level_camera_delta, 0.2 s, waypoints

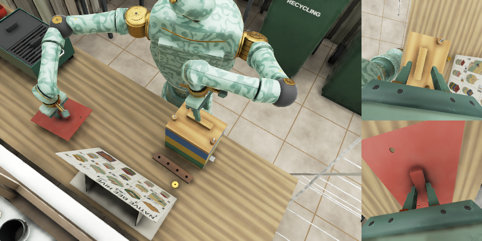R -469 1089 592, -10 99 9, -48 3 -88, 23. L 138 877 498, 21 97 -14, -55 0 -84, 50. Base. Camera 1175, 6 88 47, 100 -7 0

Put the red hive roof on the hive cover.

R500500500500500500477 L500500500 B503508488
